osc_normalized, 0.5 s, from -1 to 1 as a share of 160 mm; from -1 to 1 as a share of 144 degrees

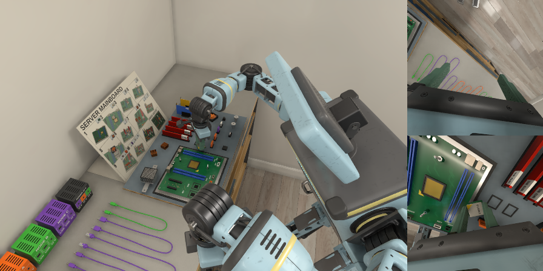R 436 -400 55, 1 -1 -100, 20 -98 2, 32. L 525 199 300, 0 0 -100, 0 100 0, 110. Base. Camera 585 462 947, -14 -71 -69, -98 18 0

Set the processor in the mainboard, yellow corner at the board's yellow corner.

[0.222, 0.441, 0.023, -0.001, 0.006, 0.287, 0.61, 0.000, 0.000, 0.000, 0.000, 0.000, 0.000, -1.00, 0.000, 0.000, 0.000]
